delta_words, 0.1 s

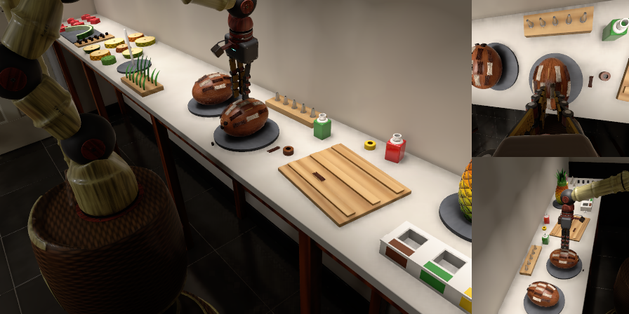R -33 497 1098, -8 98 19, 61 20 -77, 18. Base. Camera 1510, -6 55 83, 99 11 0

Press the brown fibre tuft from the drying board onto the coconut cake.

R right 20 up 2 near 26 tipnear 1 ccw 6 tipright 1 close 7 B500500500
